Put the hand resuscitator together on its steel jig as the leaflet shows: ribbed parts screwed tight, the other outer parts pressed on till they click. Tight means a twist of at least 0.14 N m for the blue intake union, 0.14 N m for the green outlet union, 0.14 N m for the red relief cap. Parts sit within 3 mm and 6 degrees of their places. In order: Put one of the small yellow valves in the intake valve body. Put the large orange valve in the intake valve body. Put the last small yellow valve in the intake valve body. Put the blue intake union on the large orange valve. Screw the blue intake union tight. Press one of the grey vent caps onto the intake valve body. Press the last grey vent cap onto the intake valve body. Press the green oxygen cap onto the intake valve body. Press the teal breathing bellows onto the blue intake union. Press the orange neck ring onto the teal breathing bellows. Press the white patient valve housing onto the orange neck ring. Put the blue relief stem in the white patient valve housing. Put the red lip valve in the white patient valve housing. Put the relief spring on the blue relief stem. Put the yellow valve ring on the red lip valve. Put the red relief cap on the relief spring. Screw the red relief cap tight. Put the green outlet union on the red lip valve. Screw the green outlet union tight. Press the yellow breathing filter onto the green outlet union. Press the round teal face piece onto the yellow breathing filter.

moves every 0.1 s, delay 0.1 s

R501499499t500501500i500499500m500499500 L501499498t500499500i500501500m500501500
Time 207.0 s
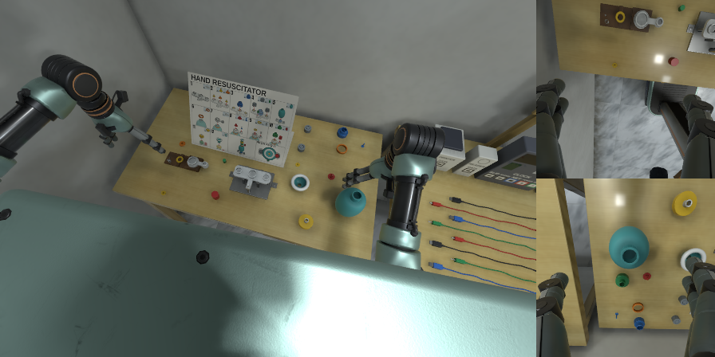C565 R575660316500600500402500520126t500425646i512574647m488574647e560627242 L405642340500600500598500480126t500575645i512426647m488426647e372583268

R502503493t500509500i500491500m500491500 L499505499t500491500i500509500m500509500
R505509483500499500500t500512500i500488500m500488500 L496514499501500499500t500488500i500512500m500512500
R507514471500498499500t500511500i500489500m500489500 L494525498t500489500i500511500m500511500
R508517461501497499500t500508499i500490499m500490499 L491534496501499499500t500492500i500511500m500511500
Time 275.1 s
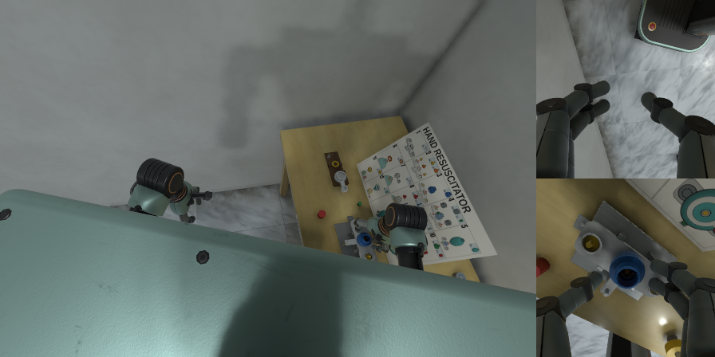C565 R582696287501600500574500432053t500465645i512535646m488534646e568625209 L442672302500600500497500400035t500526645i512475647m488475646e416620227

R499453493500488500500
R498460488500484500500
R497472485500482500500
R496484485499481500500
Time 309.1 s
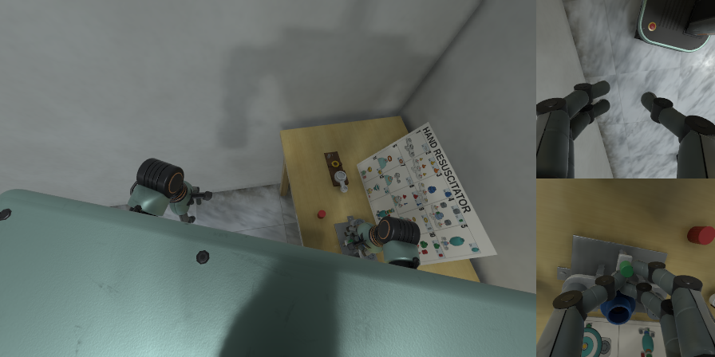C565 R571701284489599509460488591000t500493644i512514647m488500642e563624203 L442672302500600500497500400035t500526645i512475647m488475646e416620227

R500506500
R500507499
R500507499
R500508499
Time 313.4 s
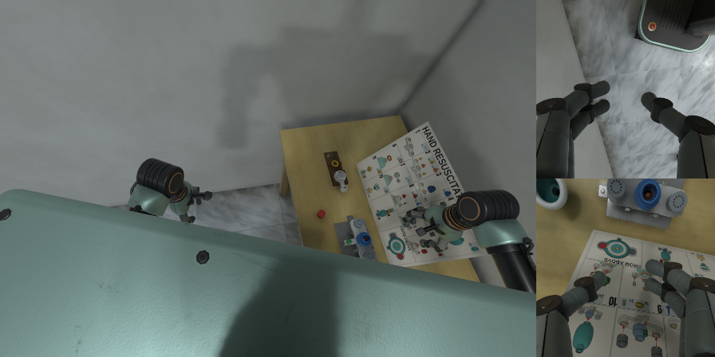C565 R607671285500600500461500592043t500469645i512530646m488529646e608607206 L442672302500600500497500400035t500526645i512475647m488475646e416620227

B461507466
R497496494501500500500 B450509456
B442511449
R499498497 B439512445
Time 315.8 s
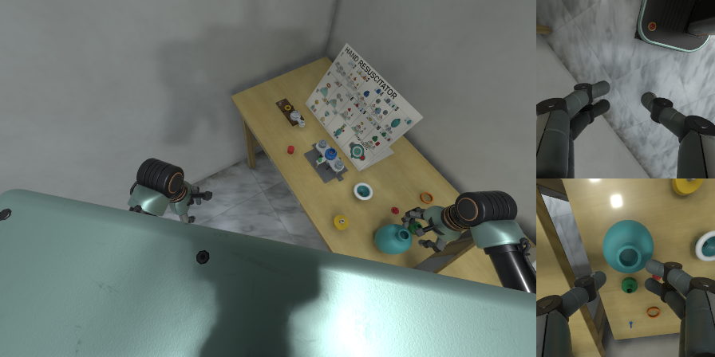C565 R607672285500600500461500592043t500469645i512530646m488529646e607608206 L442672302500600500497500400035t500526645i512475647m488475646e416620227

hold
R497505500500503500500
R494510500500506500500
R494513500500507499500
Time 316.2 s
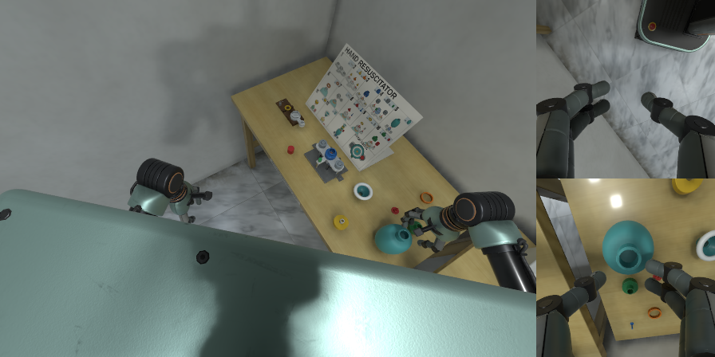C565 R607674285499600500464500593043t500469645i512530646m488529646e606608206 L442672302500600500497500400035t500526645i512475647m488475646e416620227

R495513500500506499500
R497516499500504500500
R498518499
R500515500
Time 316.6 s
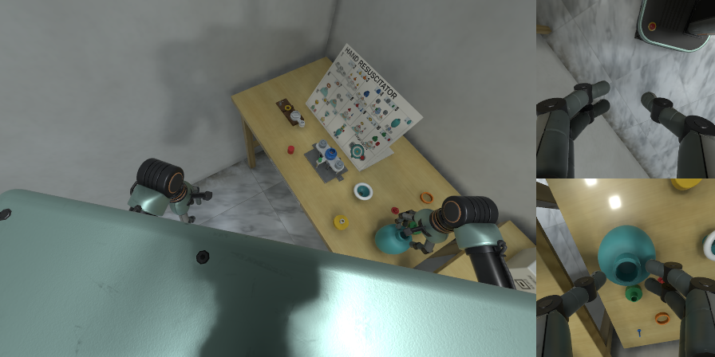C565 R605681285500600500471500596043t500469645i512530646m488529646e600613206 L442672302500600500497500400035t500526645i512475647m488475646e416620227

R499511500
hold
R499501499
hold
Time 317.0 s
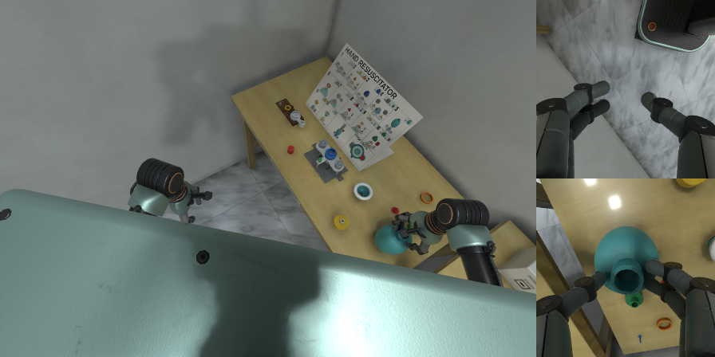C565 R605685285500600500471500596043t500469645i512530646m488529646e597615207 L442672302500600500497500400035t500526645i512475647m488475646e416620227

hold
Rt500507500i500492500m500492500
Rt500511500i500489500m500489500
Rt500502500i500499500m500499500
Rt500511497i500492498m500492498
Rt500521492i500484495m500484495
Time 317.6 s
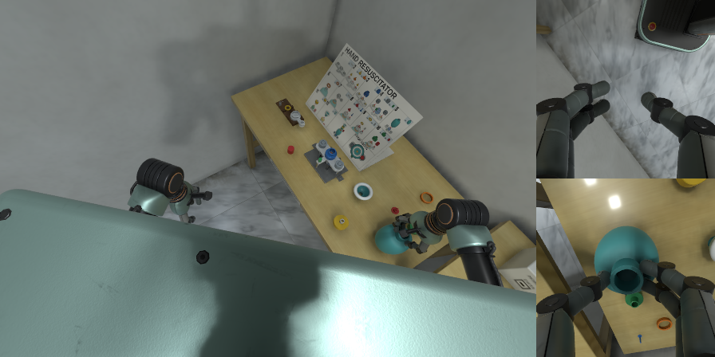C565 R605685285500600500471500596030t500476645i512523647m488523646e597615207 L442672302500600500497500400035t500526645i512475647m488475646e416620227

Rt500528487i500477492m500478492
R500495500t500526488
R500486501t500527488i500478492m500478492
R498476507501499500500
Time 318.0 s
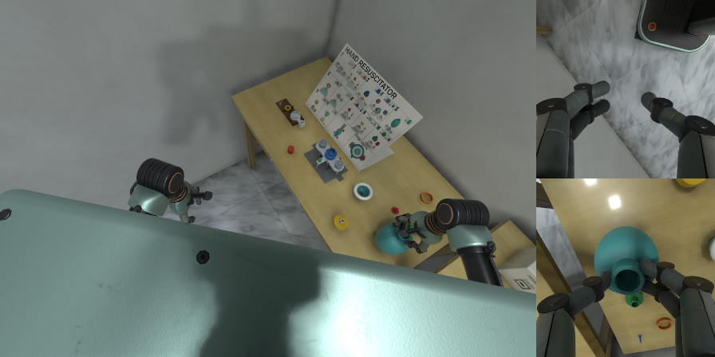C565 R605684285500600500471500596026t500479644i512522646m488521646e597615207 L442672302500600500497500400035t500526645i512475647m488475646e416620227

R496468516501498500500
R496464526502498499500
R497464535502499499500
R501470542502501499500
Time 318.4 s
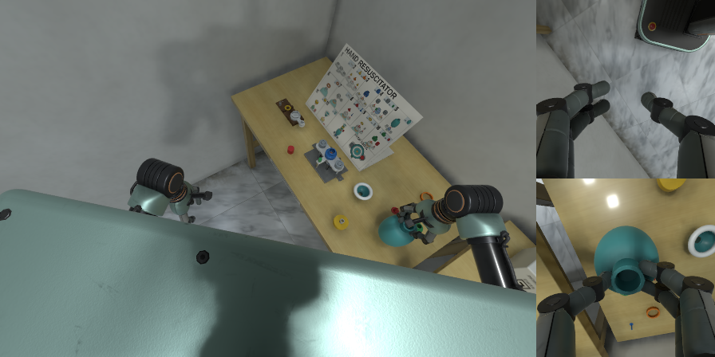C565 R604672292500600502469498595026t500479644i512522646m488521646e600614212 L442672302500600500497500400035t500526645i512475647m488475646e416620227

R506480547503504500500
R508488551503507500500
R507494554503508501500
R502497554502508502500
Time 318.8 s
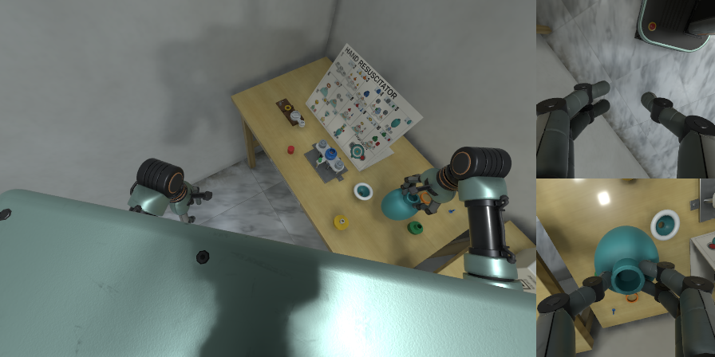C565 R606663311501600505474495596026t500479644i512522646m488521646e596619230 L442672302500600500497500400035t500526645i512475647m488475646e416620227

R497498552501507502500
R492498552501505501500
R487497551500503501500
R481495550499502501500
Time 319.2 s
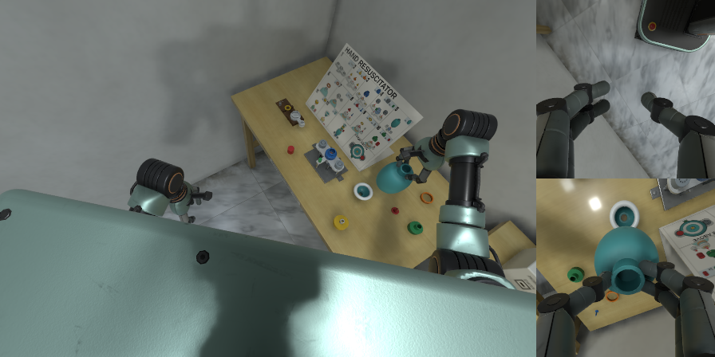C565 R606663334498600506484493598026t500479644i512522646m488521646e587618254 L442672302500600500497500400035t500526645i512475647m488475646e416620227

R475493548499500501500
R471491544499498501500
R468488541499496500500
R466486537499495499500
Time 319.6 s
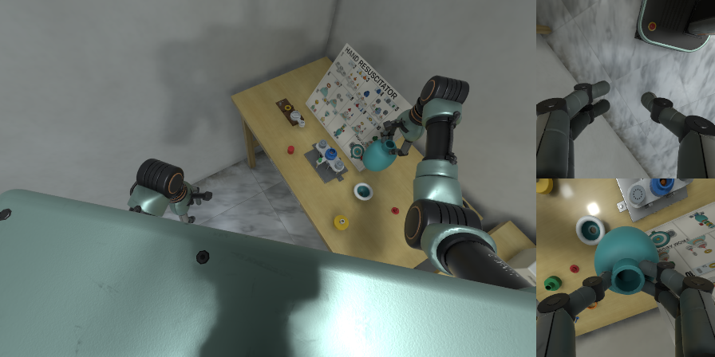C565 R596661355496600504484496599026t500479644i512522646m488521646e578609276 L442672302500600500497500400035t500526645i512475647m488475646e416620226

R463484535499493498500
R464486530499493497500
R469492523499493497500
R480499512499495498500
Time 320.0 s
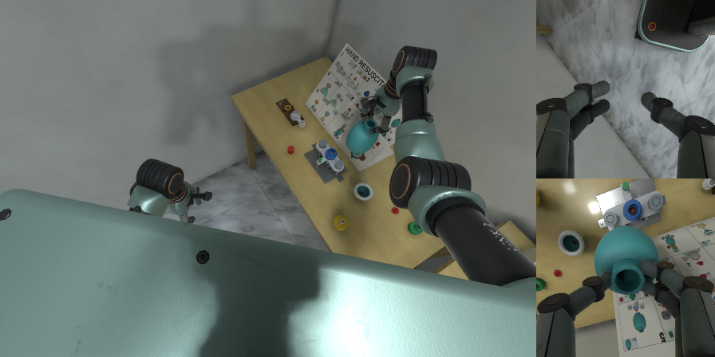C565 R581656370498600501475499597026t500479644i512522646m488521646e568595291 L442672301500600500497500400035t500526645i512475647m488475646e416620226

R491503504
R499504500
hold
R501498498
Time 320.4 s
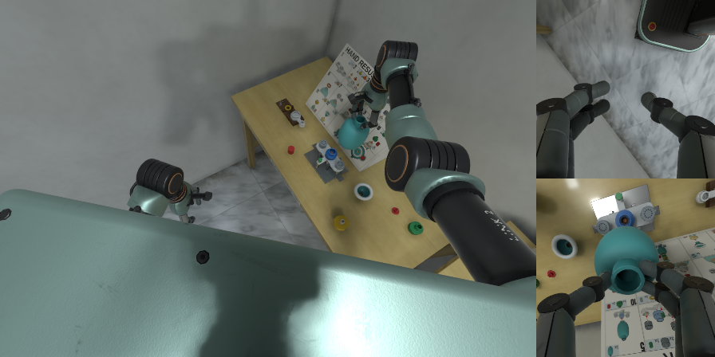C565 R576657374500600500471500596026t500479644i512522646m488521646e565590295 L442672301500600500497500400035t500526645i512475647m488475646e416620226

hold
hold
hold
hold
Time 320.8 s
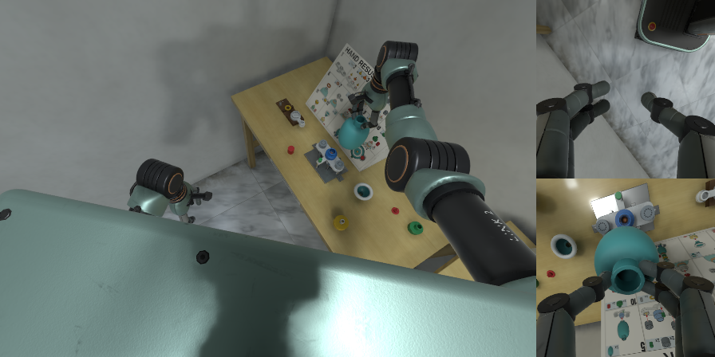C565 R576657374500600500471500596026t500479644i512522646m488521646e565590295 L442672301500600500497500400035t500526645i512475647m488475646e416620226

hold
R501498498
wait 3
R489501494
R479504491501500500500
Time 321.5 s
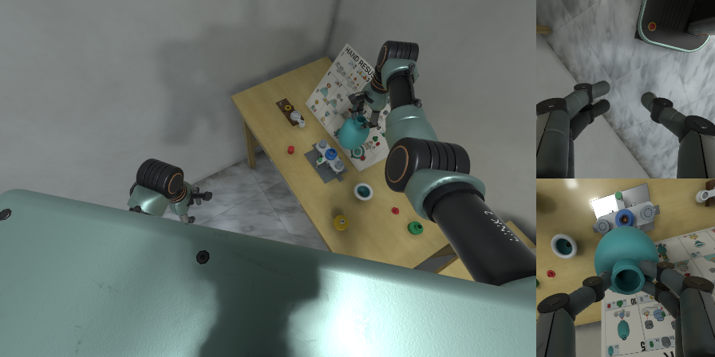C565 R576657374500600500471500596026t500479644i512522646m488521646e565590295 L442672301500600500497500400035t500526645i512475647m488475646e416620226

R474506489
R476504491501500500500
R481505493501500500500
R486505494
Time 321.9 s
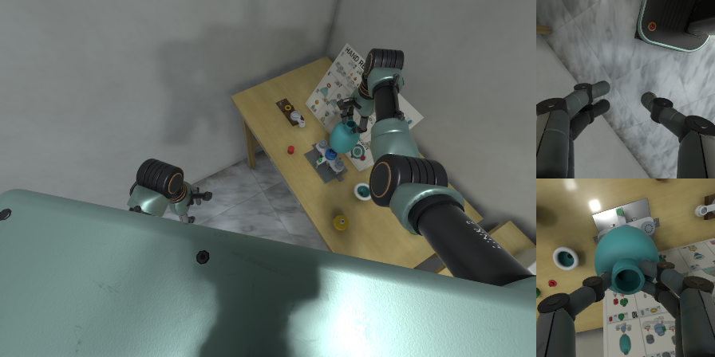C565 R567659370500600501471499596026t500479644i512522646m488522646e559597290 L442672302500600500497500400035t500526645i512475647m488475646e416620226

R493505496
R498505498501500500500
R501505499
R501506498
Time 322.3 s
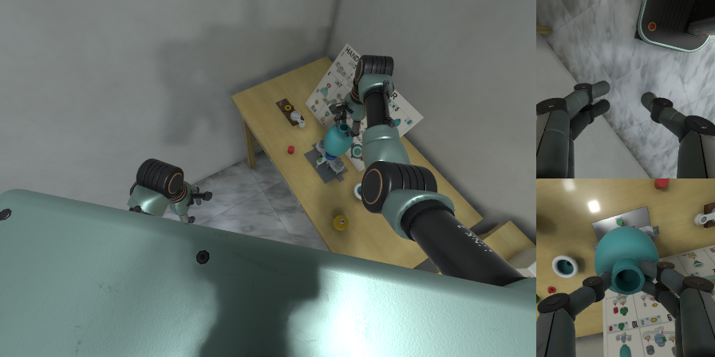C565 R563662369500600502471498596026t500479644i512522646m488522646e557599288 L442672302500600500497500400035t500526645i512475647m488475646e416620226

R500507498t500525489i500477491m500477491
R500507498
R500506499
R501505499
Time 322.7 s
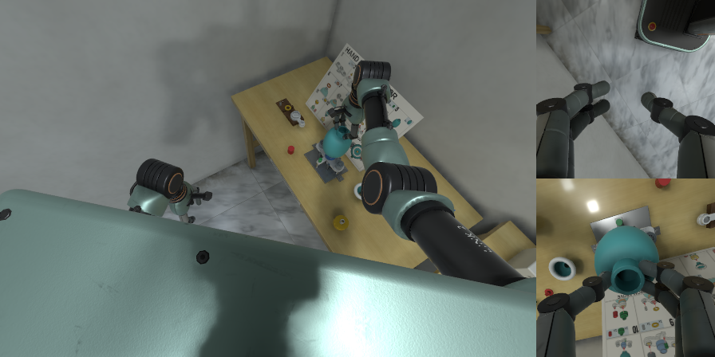C565 R563665369500600502471498596026t500479644i512522646m488521646e557600288 L442672302500600500497500400035t500526645i512475647m488475646e416620226

R501503499
hold
hold
hold
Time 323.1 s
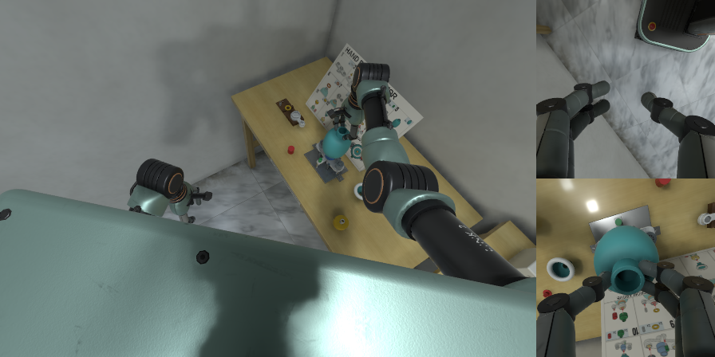C565 R563666370500600503471497596026t500479644i512522646m488521646e558599289 L442672302500600500497500400035t500526645i512475647m488475646e416620227

R500500498t500520492i500483494m500483494
R500499497t500507498i500494499m500494499
R500498498t500499500i500501500m500501500
Rt500498500i500502500m500502500
R501498498t500497500i500503500m500503500
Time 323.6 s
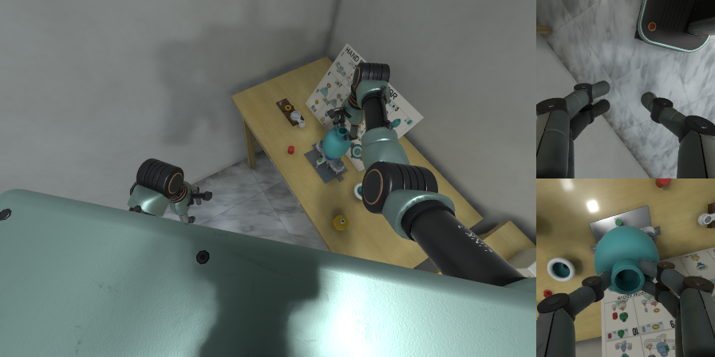C565 R563666369500600502471498596028t500478645i512523646m488523646e557599289 L442672302500600500497500400035t500526645i512475647m488475646e416620226

R501496498t500496500i500504500m500503500
R501488499t500488501i500512500m500512500
R502480498
R513477490500502501500i500507500m500508500
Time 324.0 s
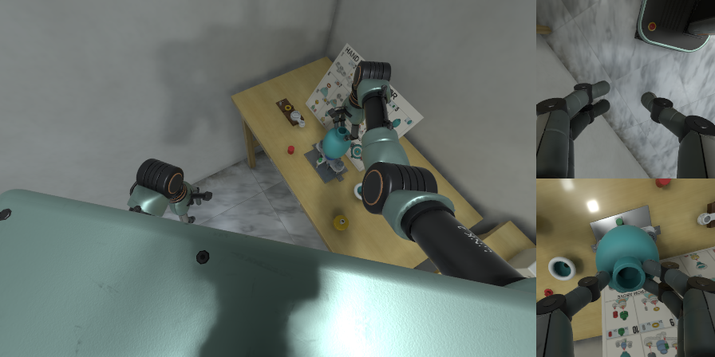C565 R563664369500600502471498596039t500472645i512529647m488528647e557600288 L442672302500600500497500400035t500526645i512475647m488475646e416620226

R526479480500504501500t500496500
R537488472499504502500
R542499466499503502500
R541513464499502502500
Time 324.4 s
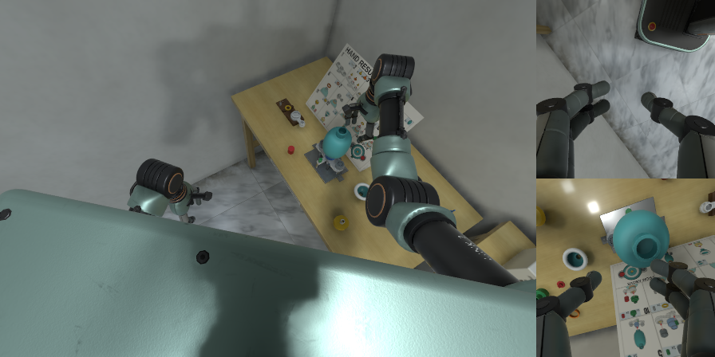C565 R572656362499600502475497597055t500464645i512535646m488535647e562606282 L442672302500600500497500400035t500526645i512475647m488475646e416620226

R537523465
R534529466
R532534467499500500500
R529535468
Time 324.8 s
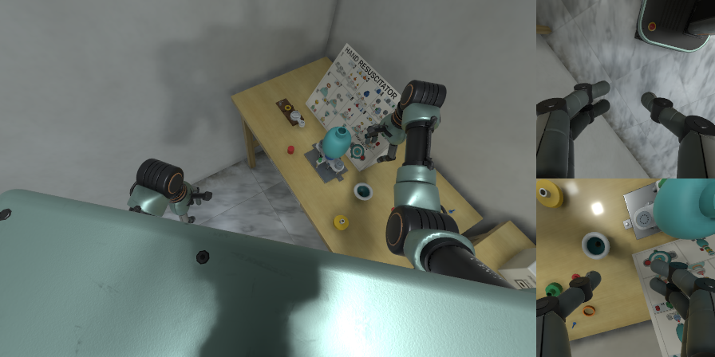C565 R588665348497600502477498597055t500463645i512535646m488535647e572614270 L442672302500600500497500400035t500526645i512475647m488475646e416620227

R528537468
R528536468500500499500
R528536467
R527534466500501499500
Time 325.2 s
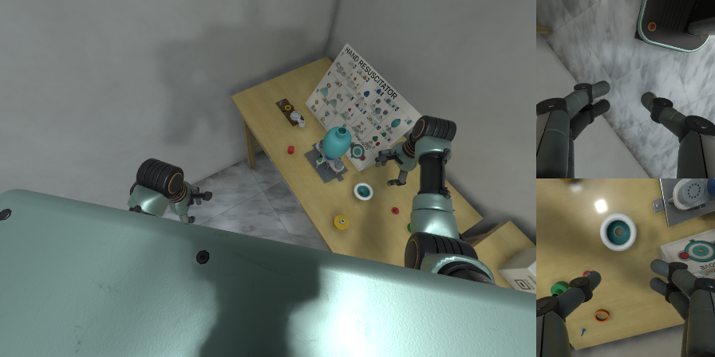C565 R601681335497600501477499597055t500463645i512535646m488535647e580619258 L442672302500600500497500400035t500526645i512475647m488475646e416620227

R527534464
R526531465500501499500
R525528466500501498500
R520523473
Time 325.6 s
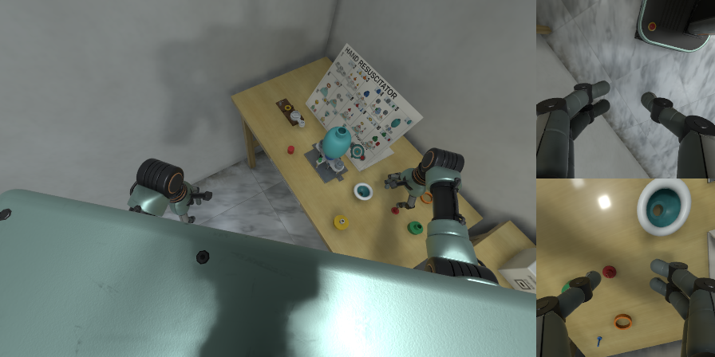C565 R612695320498600500478499598055t500463645i512535646m488535647e587620247 L442672302500600500497500400035t500526645i512475647m488475646e416620227

R515519479
R508510489500500499500
hold
hold
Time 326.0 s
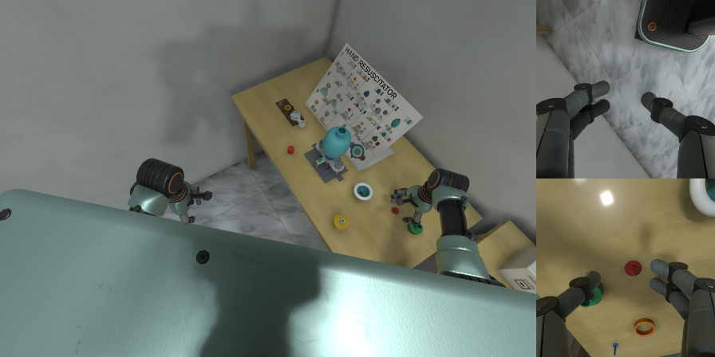C565 R619704312500600500478500598055t500463645i512535646m488535647e590620242 L442672302500600500497500400035t500526645i512475647m488475646e416620227

hold
R499499499
hold
R499499500
hold
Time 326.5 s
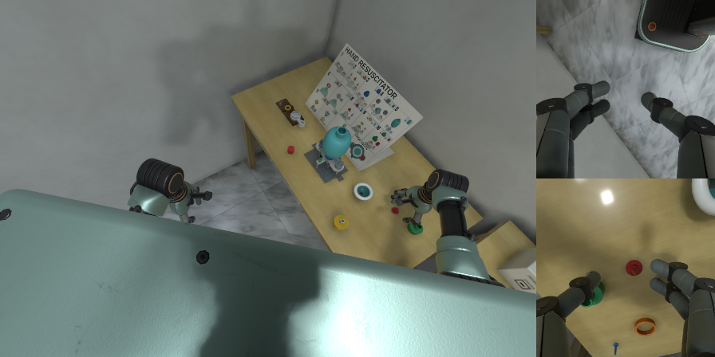C565 R619704312500600500479500598055t500463645i512535646m488535647e590620242 L442672302500600500497500400035t500526645i512475647m488475646e416620227

R499499500
hold
hold
hold
B507501495
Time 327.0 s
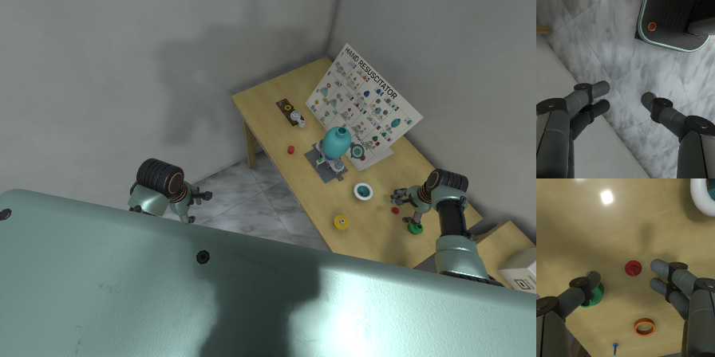C565 R619704312500600500479500598055t500463645i512535646m488535647e590620242 L442672302500600500497500400035t500526645i512475647m488475646e416620227

B518502486
B531502477
B542503468
B552503461
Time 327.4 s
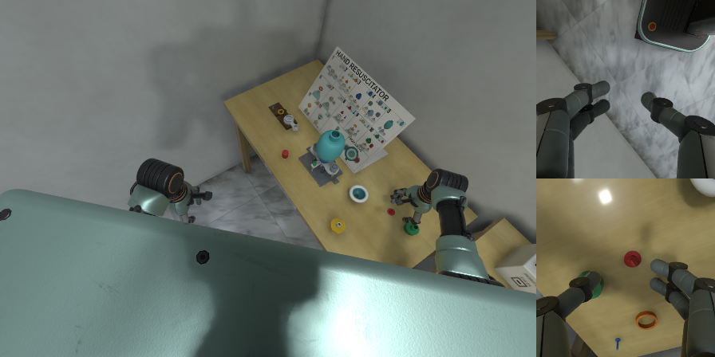C565 R619703313500600501479499598055t500463645i512535646m488535647e590620243 L442672303500600501497501400035t500526645i512475647m488475646e416620226

B559504455
B563504452
B564504451
B562503452
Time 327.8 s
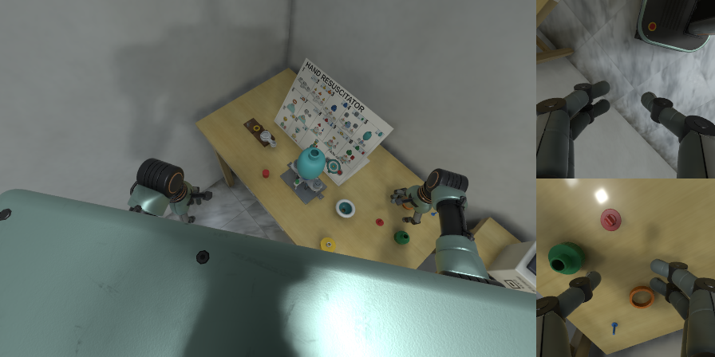C565 R619704312500600500478500598055t500463645i512535646m488535647e589620240 L442672302500600500497500400035t500526645i512475647m488475646e416620222

B559503455
B552503460
B542503467
B530502476
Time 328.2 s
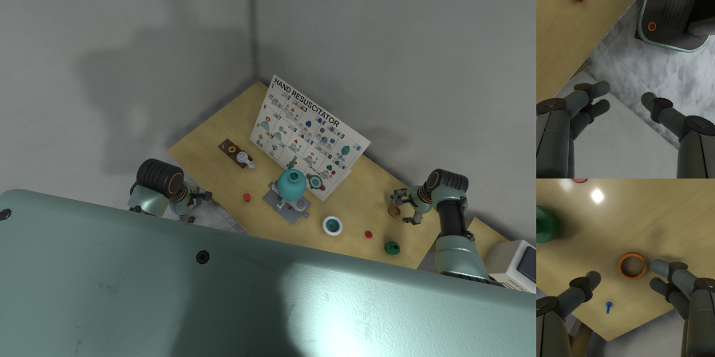C566 R619704311500600500478500598055t500463645i512535646m488535647e589620239 L442672301500600500497500400035t500526645i512475647m488475646e415620222

B517501486
hold
hold
hold
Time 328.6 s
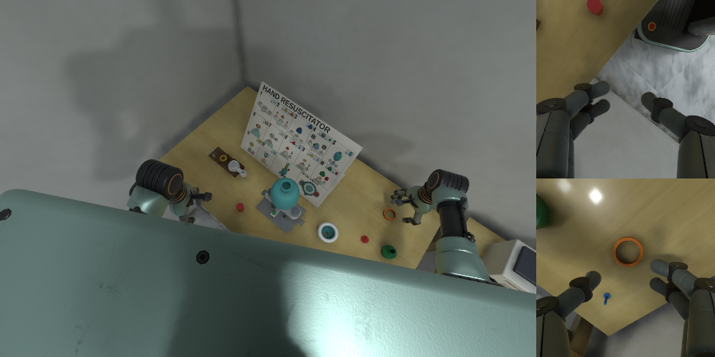C566 R619704311500600500478500598055t500463645i512535646m488535647e590620240 L442672301500600500497500400035t500526645i512475647m488475646e415620225

hold
hold
hold
hold
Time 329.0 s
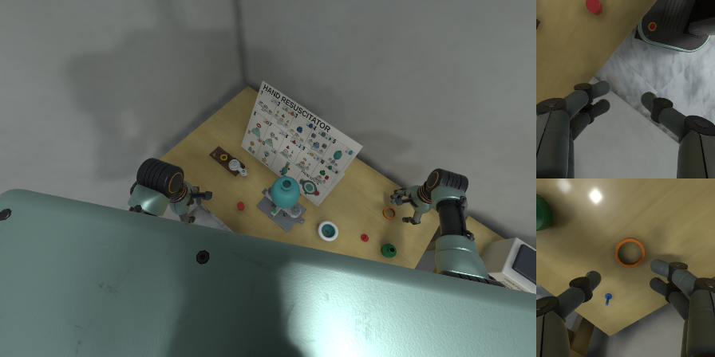C565 R619704312500600500478500598055t500463645i512535646m488535647e590620242 L442672302500600500497500400035t500526645i512475647m488475646e416620227

hold
hold
hold
R497508501
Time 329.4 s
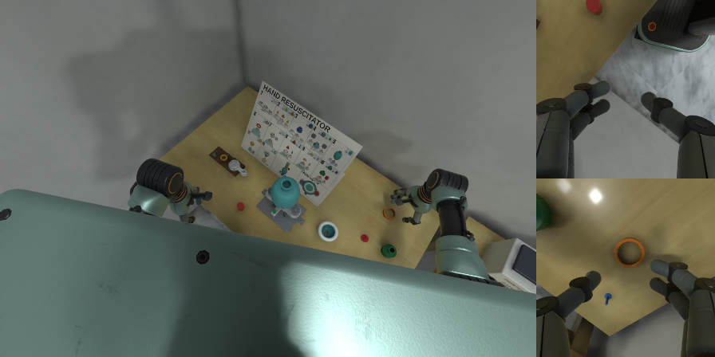C565 R619704312500600500479500598055t500463645i512535646m488535647e590620242 L442672302500600500497500400035t500526645i512475647m488475646e416620227

R494517502
R493521501
R494520500
R497517500
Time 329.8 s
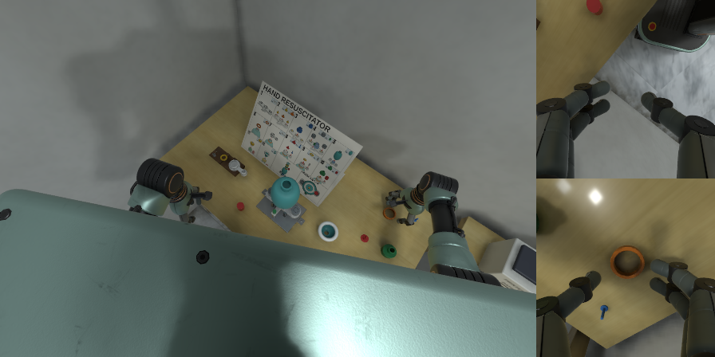C565 R617711312500600500479500598055t500463645i512535646m488535647e588620245 L442672302500600500497500400035t500526645i512475647m488475646e416620227

R498515499
R499510500
R500506499
R500502499
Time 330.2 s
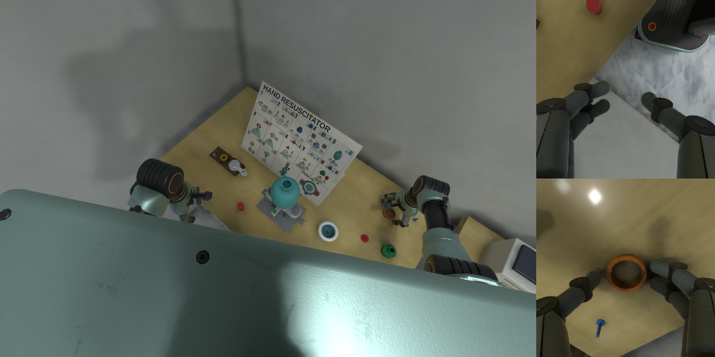C565 R616717313500600500479500598055t500463645i512535646m488535647e586620249 L442672302500600500497500400035t500526645i512475647m488475646e416620227

hold
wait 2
Rt500505500i500495500m500495500
hold
Rt500505500i500495500m500495500
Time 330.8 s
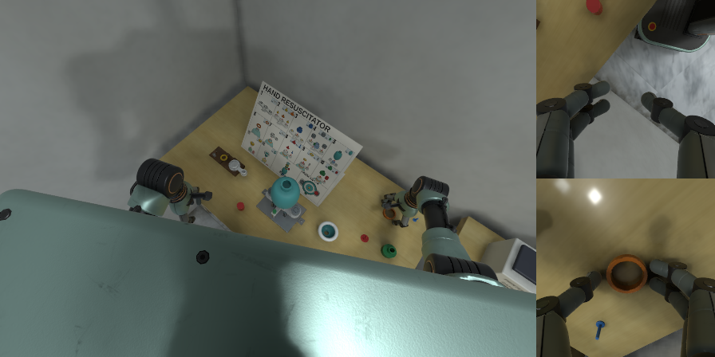C565 R616717313500600500478500598051t500465646i512533647m488533647e586620250 L442672302500600500497500400035t500526645i512475647m488475646e416620227

Rt500505500i500495500m500495500
Rt500505500i500495500m500495500
Rt500505500i500495500m500495500
Rt500500499i500501500m500499500
Rt500504499i500497499m500497499
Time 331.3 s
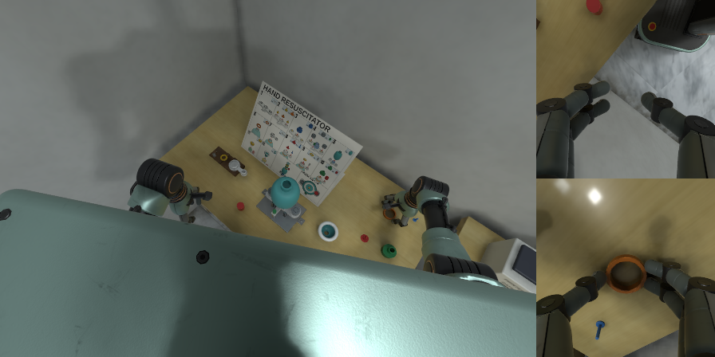C565 R616717313500600500479500598041t500470646i512529647m488528647e586620250 L442672302500600500497500400035t500526645i512475647m488475646e416620227

Rt500509498i500494499m500494499
Rt500512497i500491498m500492498
R501494500
R502486502500501500500t500511497i500491498m500491498
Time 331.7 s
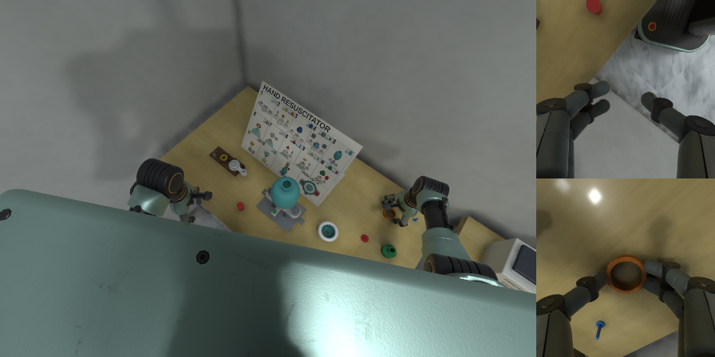C565 R616717312500600500479500598039t500472645i512528647m488527647e586620250 L442672302500600500497500400035t500526645i512475647m488475646e416620227

R504476502
R505467500501501500500
R505462498501502500500
R505459495501502500500
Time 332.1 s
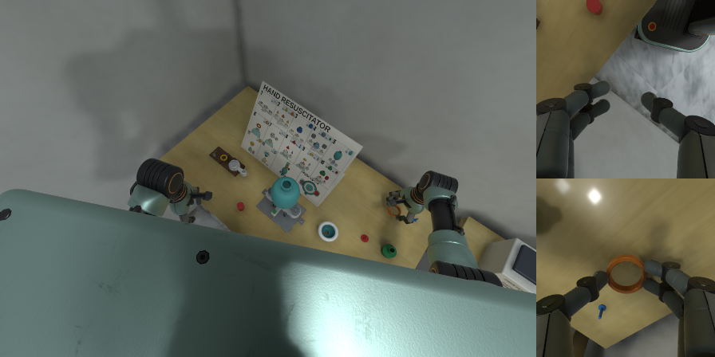C565 R618708313500600501480499598039t500472645i512528647m488527647e588620245 L442672302500600500497500400035t500526645i512475647m488475646e416620227

R504458492501502499500
R502458488501502499500
R501458485501502499500
R500458481502503499500
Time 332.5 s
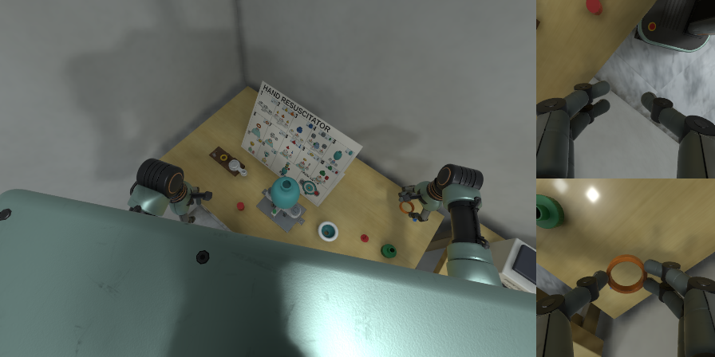C565 R619691311502600503483498598039t500472645i512528647m488527647e594619234 L442672302500600500497500400035t500526645i512475647m488475646e416620227

R496460478
R491461475501501500500
R485462474
R478463473499499501500
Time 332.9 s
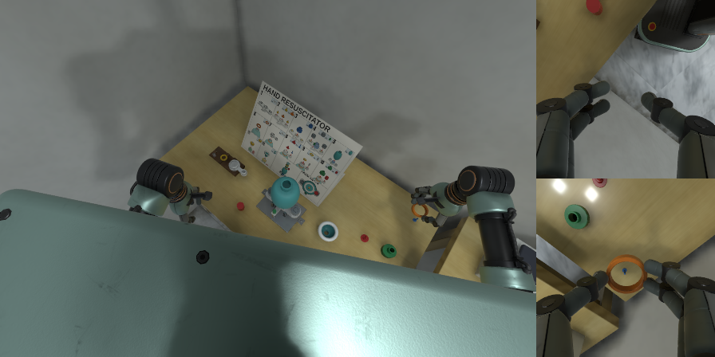C565 R618674302503600505485496599039t500472645i512528647m488527647e603614221 L442672302500600500497500400035t500526645i512475647m488475646e416620227

R473467472498497501500
R471472472497496502500
R473478475497497503500
R477483479497497502500
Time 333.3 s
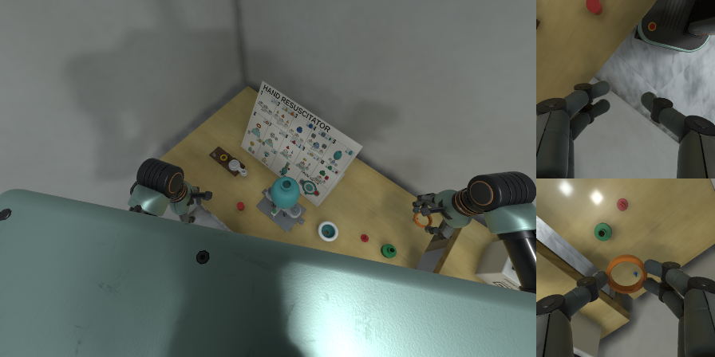C565 R608660291503600503482497598039t500472645i512528647m488527647e612605210 L442672302500600500497500400035t500526645i512475647m488475646e416620227

R485489486497498501500
R494495494
R498498498
R500500499500500501500
